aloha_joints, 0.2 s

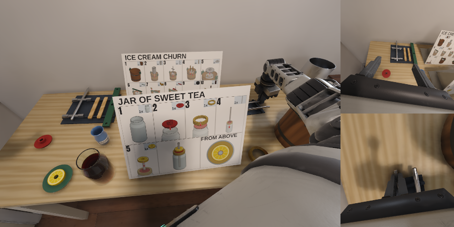R joints 34 58 -18 31 45 -73 -108, 343 -714 24, -8 -23 -97, -94 34 0, 7. L joints 57 59 -36 93 -95 64 -14, 578 291 331, 63 -46 -62, -59 -81 0, 85. Torso joints 448. Base. Head -29 49. Camera 108 -38 537, 57 -32 -76, -48 -88 0
[0.992, 1.033, -0.628, 1.631, -1.654, 1.122, -0.238, 0.77, 0.601, 1.007, -0.311, 0.542, 0.794, -1.274, -1.879, 0.06, 0.448, 0.000, 0.000, 0.000, -0.505, 0.860]

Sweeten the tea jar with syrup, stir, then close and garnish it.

[0.992, 1.032, -0.628, 1.630, -1.653, 1.121, -0.239, 0.77, 0.603, 1.003, -0.311, 0.535, 0.793, -1.270, -1.883, 0.00, 0.448, 0.000, 0.000, 0.000, -0.504, 0.860]
